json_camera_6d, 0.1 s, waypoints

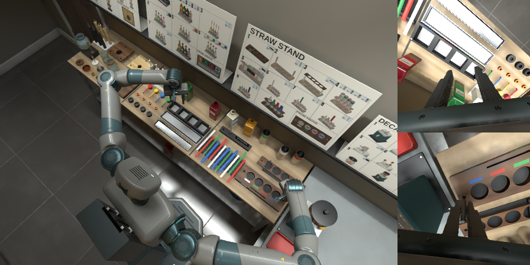R 467 353 1381, 16 40 90, -34 -83 43, 15. L -123 -181 1522, 1 36 93, -100 8 -3, 50. Base. Camera 1488, -2 -46 -89
{"right": {"position": [0.467, 0.353, 1.381], "rotation": [-0.926, 0.379, -0.004, -0.343, -0.834, 0.432], "gripper": 0.015}, "left": {"position": [-0.123, -0.181, 1.522], "rotation": [0.085, 0.928, -0.362, -0.996, 0.081, -0.026], "gripper": 0.050}, "base": [0.000, 0.000, 0.000]}

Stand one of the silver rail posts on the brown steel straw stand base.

{"right": {"position": [0.466, 0.360, 1.395], "rotation": [-0.926, 0.378, 0.002, -0.340, -0.834, 0.434], "gripper": 0.000}, "left": {"position": [-0.123, -0.181, 1.522], "rotation": [0.085, 0.928, -0.363, -0.996, 0.082, -0.025], "gripper": 0.050}, "base": [0.000, 0.000, 0.000]}
